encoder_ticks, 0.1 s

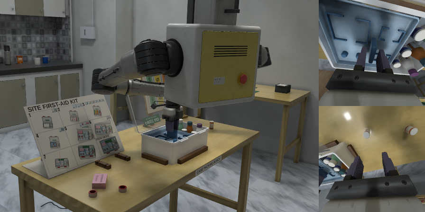R joints 82 62 -101 105 82 -73 34, 483 -353 178, 0 0 -100, 18 -98 0, 50. L joints 71 6 -104 111 66 -82 127, 316 -68 126, 0 0 -100, 32 -95 0, 28. Torso joints 408. Base. Camera -896 827 588, 81 -54 -23, -55 -83 3
2979,2750,894,3238,2976,1217,2439,50,2855,2121,859,3311,2800,1116,3496,28,408,0,0,2048

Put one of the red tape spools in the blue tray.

2980,2750,894,3239,2977,1216,2440,50,2887,2145,880,3350,2833,1100,3499,28,407,0,0,2048
